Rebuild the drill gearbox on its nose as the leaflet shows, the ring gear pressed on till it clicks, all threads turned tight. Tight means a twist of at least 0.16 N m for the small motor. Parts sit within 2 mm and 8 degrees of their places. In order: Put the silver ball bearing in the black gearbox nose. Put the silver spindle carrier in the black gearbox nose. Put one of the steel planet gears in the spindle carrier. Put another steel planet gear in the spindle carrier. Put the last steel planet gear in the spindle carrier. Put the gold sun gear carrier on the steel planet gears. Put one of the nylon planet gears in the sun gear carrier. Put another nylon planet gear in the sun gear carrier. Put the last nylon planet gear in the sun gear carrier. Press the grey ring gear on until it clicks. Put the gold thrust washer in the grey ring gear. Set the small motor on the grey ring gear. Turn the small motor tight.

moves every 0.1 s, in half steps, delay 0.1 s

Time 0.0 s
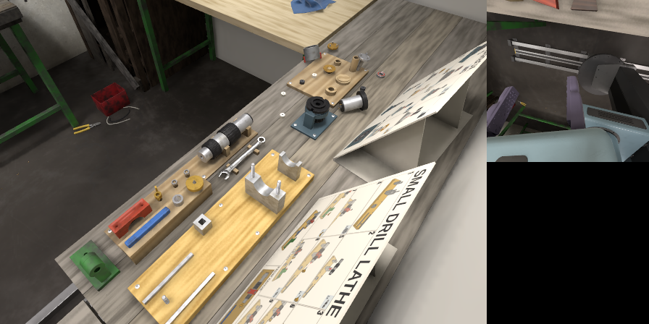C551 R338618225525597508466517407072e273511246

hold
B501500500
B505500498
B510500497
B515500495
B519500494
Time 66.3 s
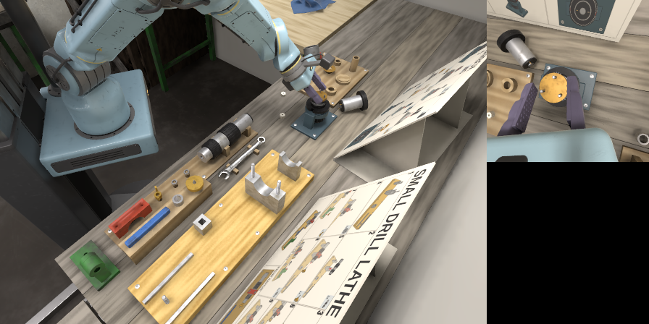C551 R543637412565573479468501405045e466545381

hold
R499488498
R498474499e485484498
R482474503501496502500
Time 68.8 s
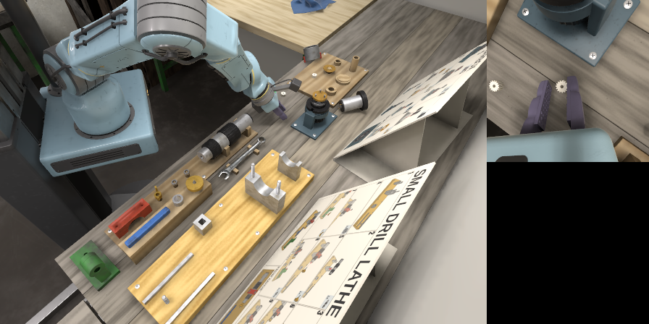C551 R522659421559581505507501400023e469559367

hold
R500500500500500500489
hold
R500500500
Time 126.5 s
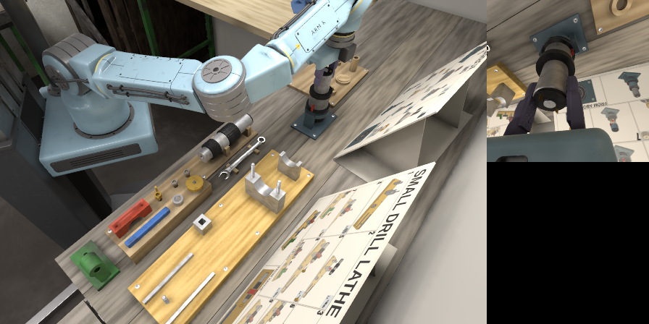C551 R547624421499600501576500565037e486595371

R504500499500522500500
R506500492500566500500e492474494
R506500486500600500500e492462494
R505500482498612501500e488452495
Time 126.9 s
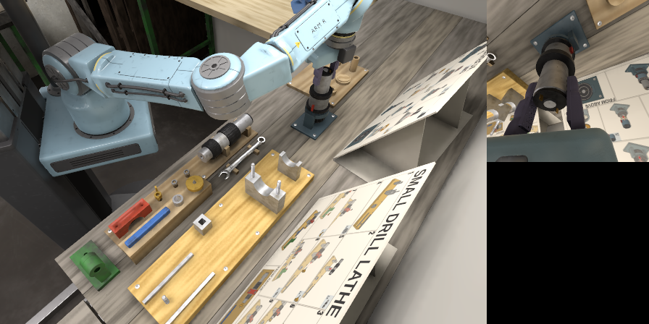C551 R548624419499600501593500537037e484590370

R501500483498614501500e483450492
R497498482498614501500e481448493
R495498483499612502500e482450497
R492498486499614502500e481448499
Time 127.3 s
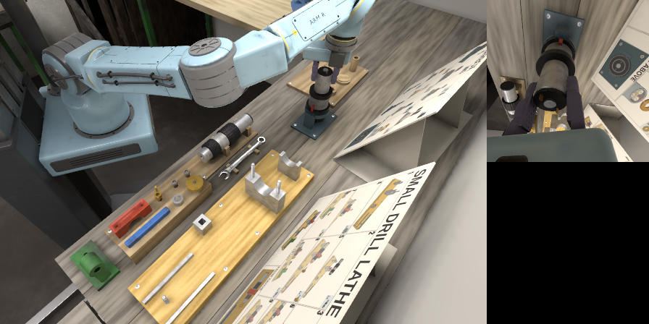C551 R547624415500600501589501455037e480579368

R489498489501614502500e480442501
R487498491501614502500e479440506
R488498495501602502500e482448509
R493498496501572502500e488466510
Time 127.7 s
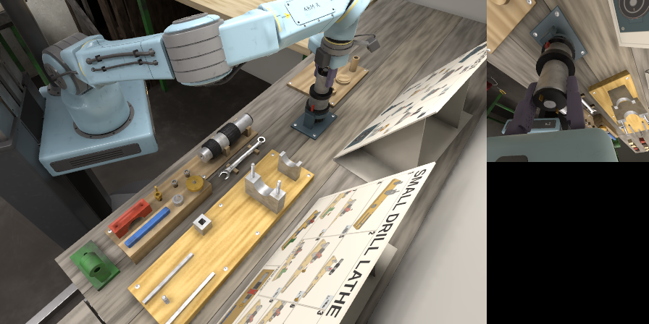C551 R544624413500600501527501404037e476568368

R496498499501548502500
R498498499501540502500
R498498499500538500500
R498496499500538500500
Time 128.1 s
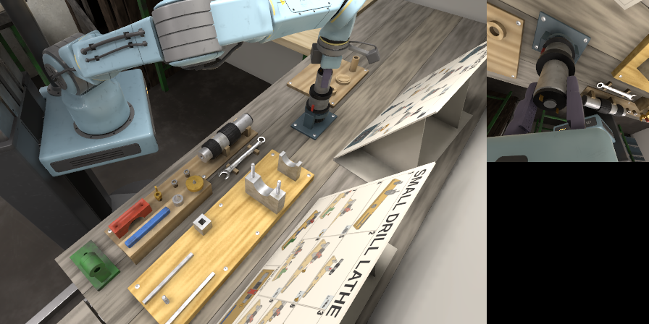C551 R543624413499600501490501401037e474563370

R498496501500538500500e495486505
R498496501500538500500
R498496501500540500500
R498496501500538500500
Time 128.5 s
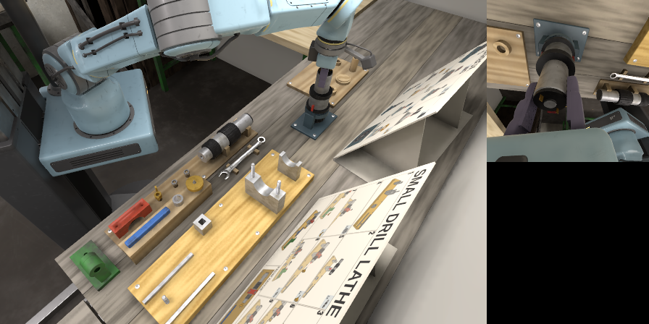C551 R541624414499600501462500407037e472559372

R498496501500538500500
R498496501500538500500
R497496503500554500500e494480514
R494496508500582500500
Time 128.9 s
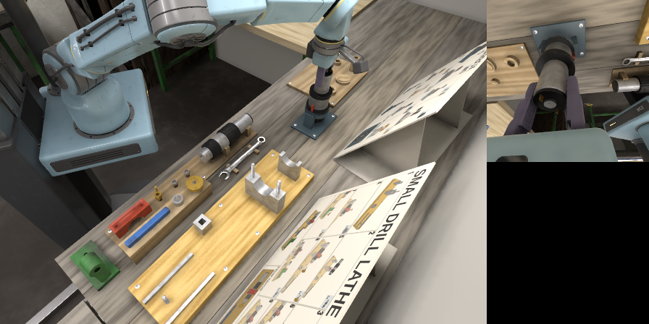C551 R540624414499600501437500422037e471555375

R493496512500604500500
R496496516500614500500e491460548
R498496517500612500500e495472541
R502496516500604500500e501486527
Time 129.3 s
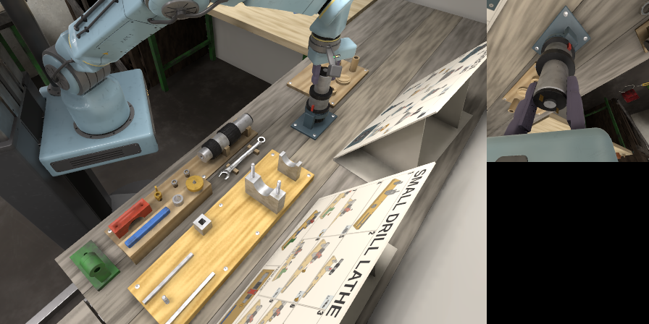C551 R539624417499600501401500488037e469547383

R506496513500590500500e504496513
R504496507500554500500e504500505
R502496501500520500500
hold
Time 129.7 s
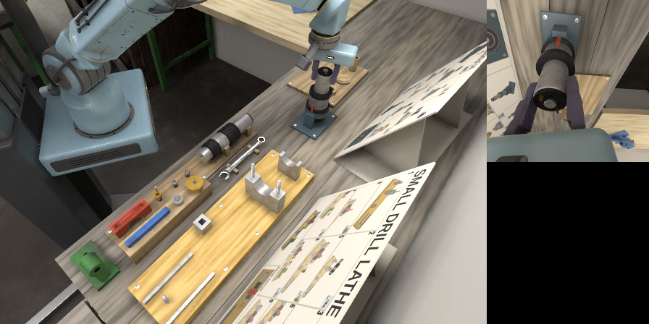C551 R539624420500600501409499541037e470547385

hold
R501496498500498500510
hold
R501496498
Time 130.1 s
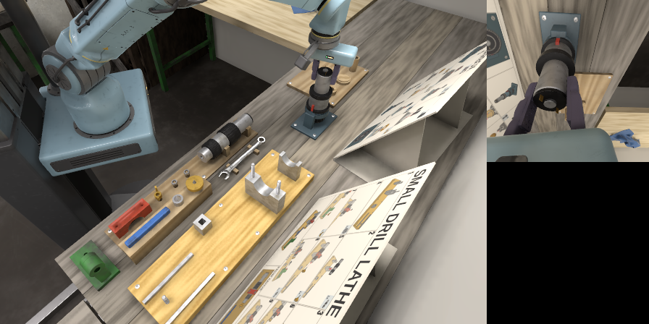C551 R539624420500600501409499541040e470547385

hold
R501498498500492500500
R495498491500450500500
R491498482500406500500e497522453
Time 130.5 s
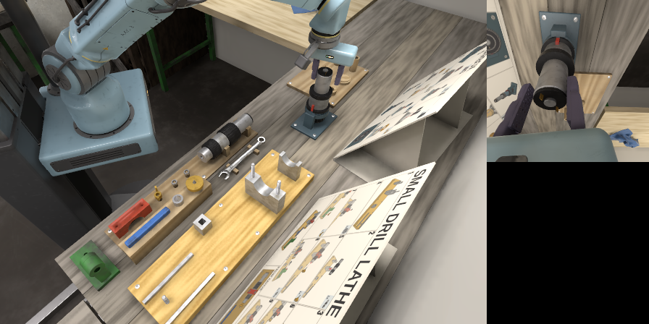C551 R539624420499600501406499535047e470547384

R493500475500384500500e500536442
R502502477500382500500e505544445
R509502479500382500500e512550453
R513502480502384499500e513554459
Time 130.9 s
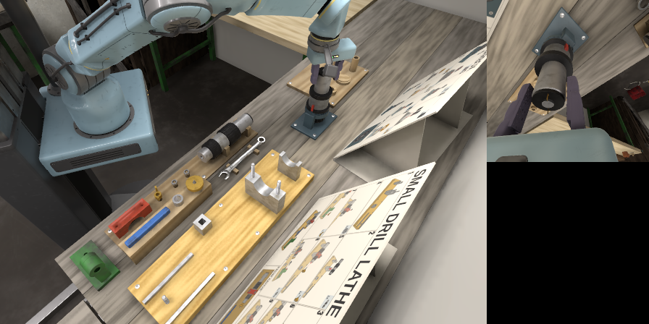C551 R538624415499600501412500453047e471556372

R516502483502386499500e518560466
R520500488500382500500e522564475
R523502494500382500500e525564485
R525502499500384500500e526560495
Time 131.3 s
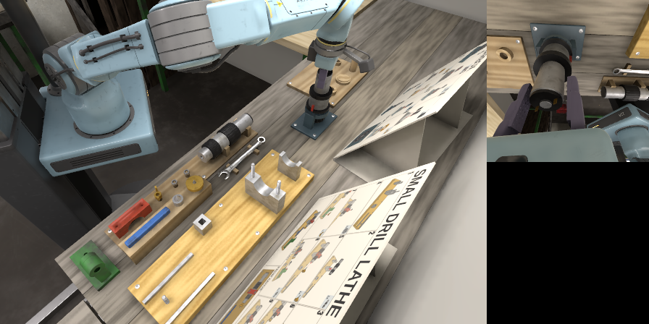C551 R542624412499600501480501402047e475570366

R524502504500384500500e528560503
R522502511500384500500e525556508
R518502514500384500500e527554513
R515500517502384499500e525554514
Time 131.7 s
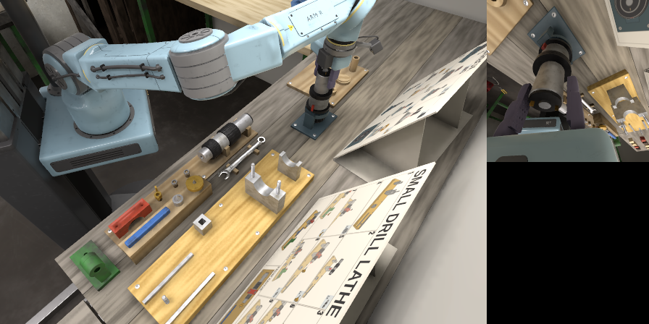C551 R547624413499600501562501422047e481582367

R512502522502384499500e521554515
R506502523499382498500e519550517
R503500524499384498500e520546521
R498500523500384500500e516546519
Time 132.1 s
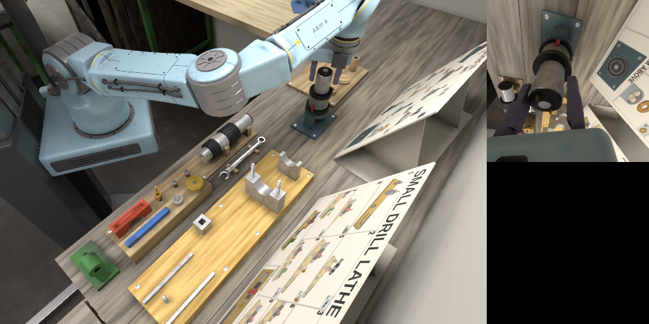C551 R549624417499600501599501487047e484591370

R491502519500386500500e512546513
R484502517500392500500e508540508
R488500510500432500500
R497498503500476500500
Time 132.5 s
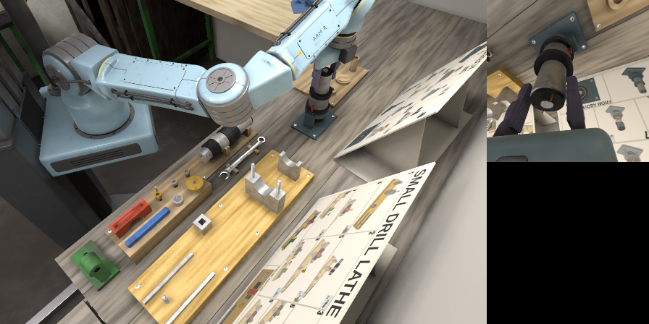C551 R547624421499600501570500571047e487601373

R500500500
R500500500500500500500
hold
R500500500500500500486
hold
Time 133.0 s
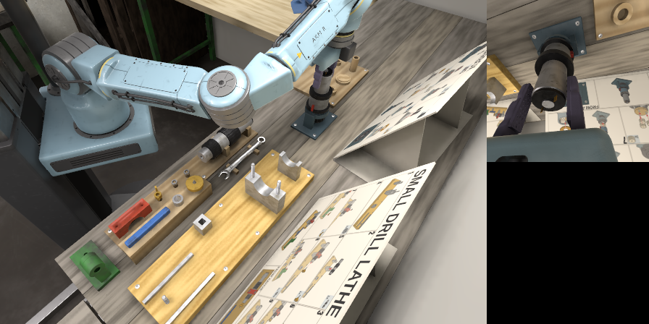C551 R547624421499600501567500574047e487601373

hold
hold
hold
R501500502500500500493
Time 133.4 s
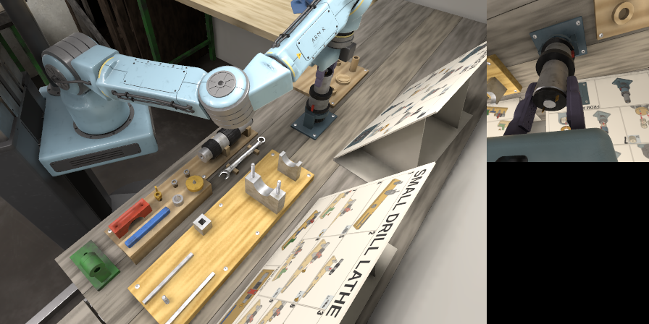C551 R547624421499600501567500574037e487601373

R502500501500508500500
R505500496500546500504
R506500490498586501500e491468490
R506500486498604501500e491464490
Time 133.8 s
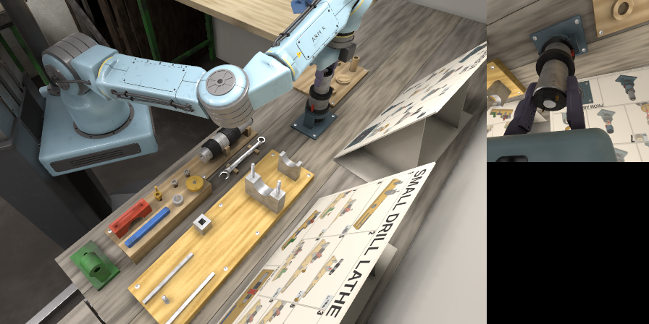C551 R547624420499600501582500557037e486597372

R504500484498610501500e489458489
R500500484498610501500e486450487
R498500484498608501500e482448486
R494500485499608502500e483448490
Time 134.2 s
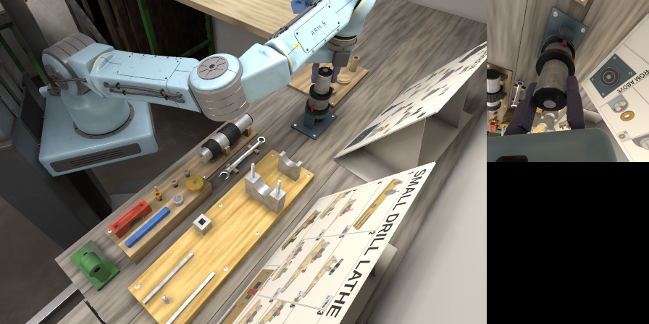C551 R548624417500600501598500480037e483588368

R492498486499608502500e481448493
R489498489499610502500e479446493
R489498491499604502500e481450497
R490498494501578502500
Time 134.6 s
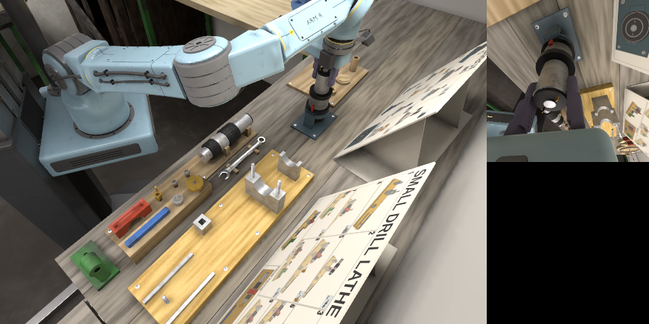C551 R546624414500600501561501420037e479580366

R495498497500552500500
R498498499500538500500
R498498499500536500500
R498498499500536500500e494484502
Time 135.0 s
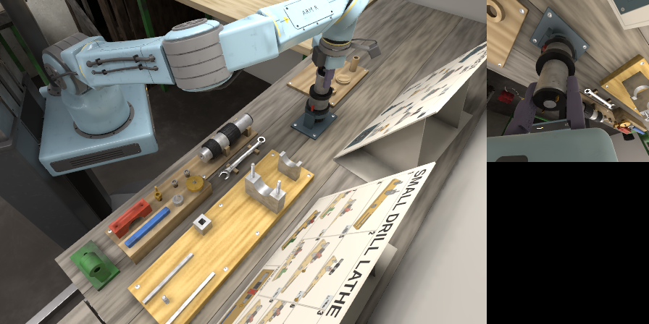C551 R544624413500600501516501401037e476572367

R498498499500536500500
R498498499500536500500
R498498499500536500500
R498498501500536500500e495484505
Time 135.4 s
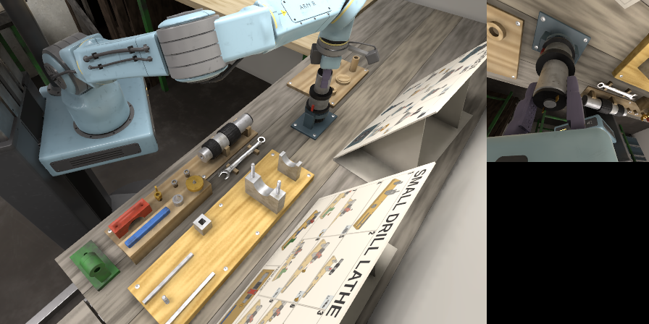C551 R543624413500600501493501400037e475569367

R498498501500536500500
R498498501500536500500
R498496501500538500500
R498496501500536500500e496486507
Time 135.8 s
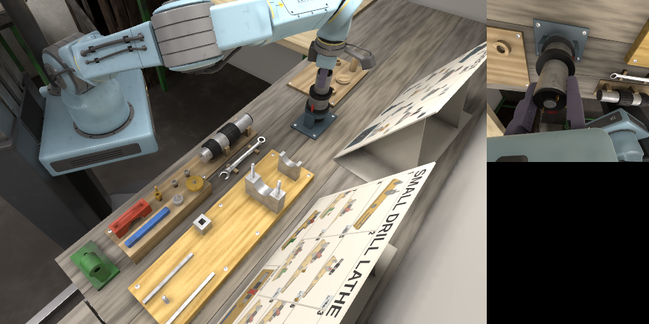C551 R541624413500600501466500406037e474565368

R498496501500536500500
R498496501500536500500
R499496502500536500500
R499496502500536500500
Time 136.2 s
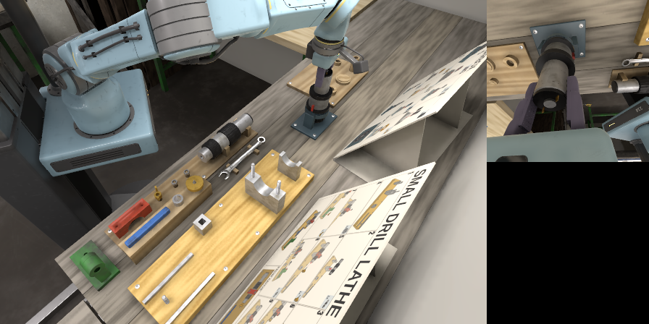C551 R540624414500600501439500421037e472560371

R499496502500540500500e494482510
R496496507500566500500
R495496512500592500500e491462534
R496496516500606500500e490460540
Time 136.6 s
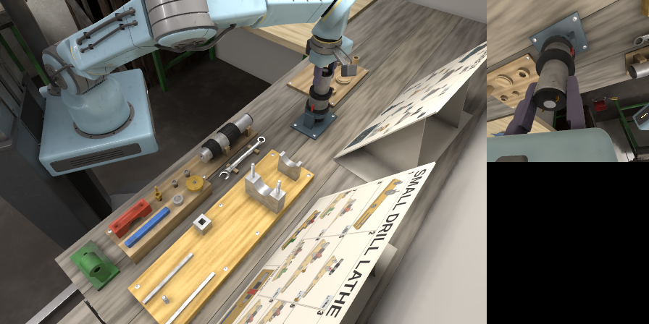C551 R539624416500600501412500453037e471554375

R498496515500608500500e494462545
R502496516500604500500e496466547
R504496513500598500500e497474542
R505496509500566500500e499486527
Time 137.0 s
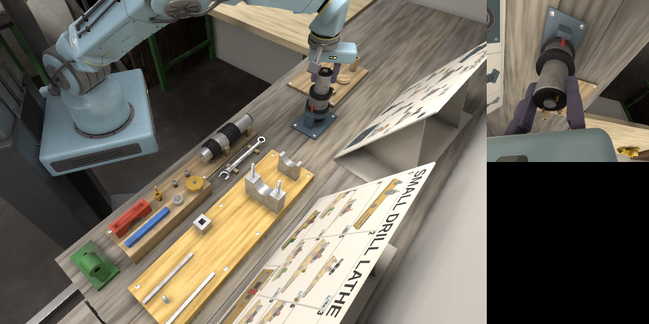C551 R539625419500600501404499530037e470547385

R501496504500526500500
R500496500
hold
R499496498500498500510
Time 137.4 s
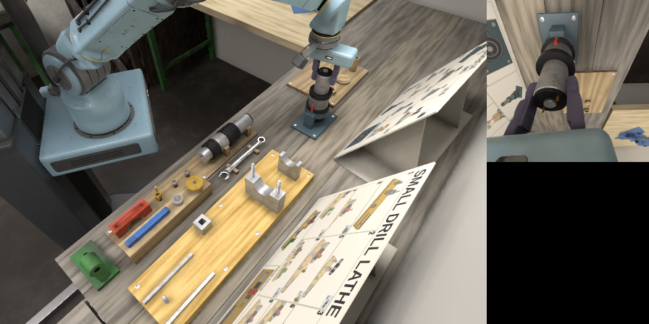C551 R539625420500600501413499549037e470547386

hold
hold
hold
R500498500500498500500
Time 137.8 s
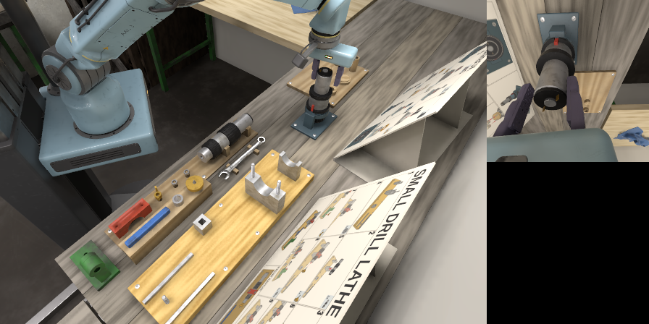C551 R539624420499600501412499548047e470546386

R495500495500464500500
R489500489500422500500
R490502480500398500500e500530446
R498500478502392499500e505540443
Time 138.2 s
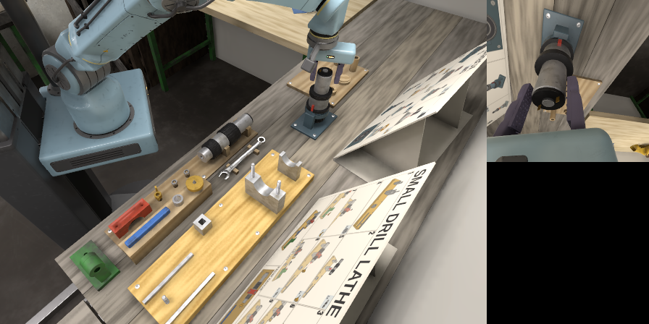C551 R538624418499600500400499502047e470550379

R504502478502394499500e507544450
R507500481500396500500e511546457
R512502482500394500500e515552463
R516502483500392500500e516554469
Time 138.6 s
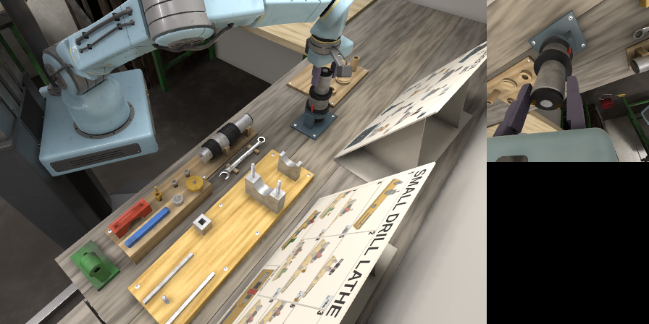C551 R539624414499600501430500429047e472560370

R518502489500394500500e518556476
R521500492500394500500e520558484
R522502496500392500500e523558492
R521502502500394500500e525556499
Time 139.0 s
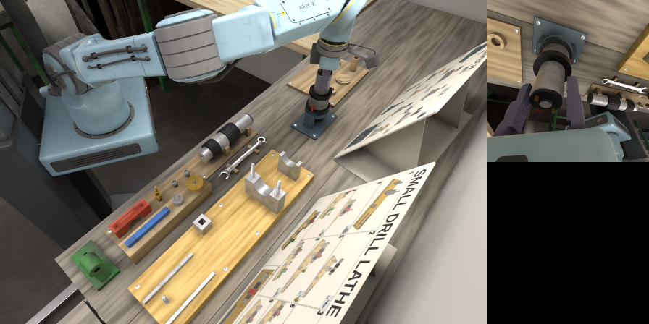C551 R544624412499600501502501400047e476572366

R521502507500396500500e524554504
R519502509500394500500e523552508
R518502512500392500500e525552514
R513500517500394500500e523550516
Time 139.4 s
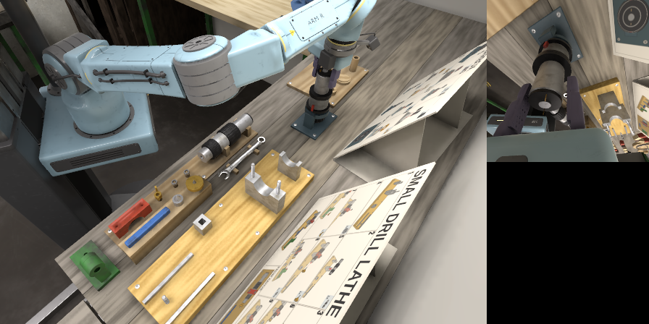C551 R548624413499600501573501432047e481584367

R510502520500394500500e522546519
R506502521500394500500e517542518
R500502523502394499500e517542516
R495500520502396499500e514542513
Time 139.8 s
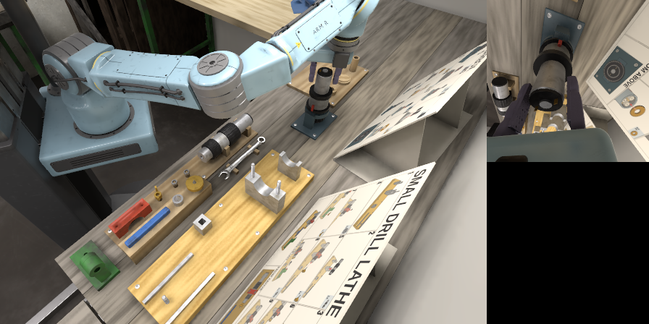C551 R549624417499600501600501496047e484591370

R495500512500430500500e509526510
hold
R498500501
R498500499500500500500
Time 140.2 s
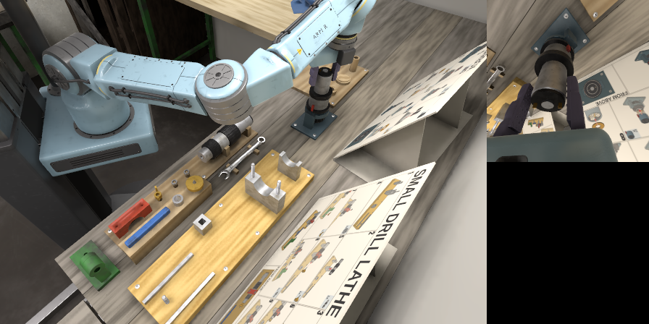C551 R548624419499600501593501536047e486597372

R500500500
hold
R500500500500502500486
hold
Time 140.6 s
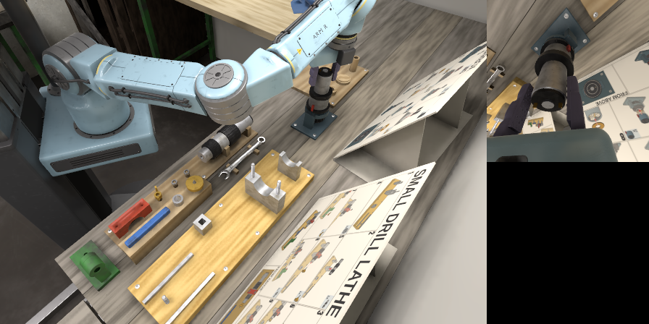C551 R548624420499600501593501536044e486597372

hold
hold
R502500499500502500493
R503500495498538501500
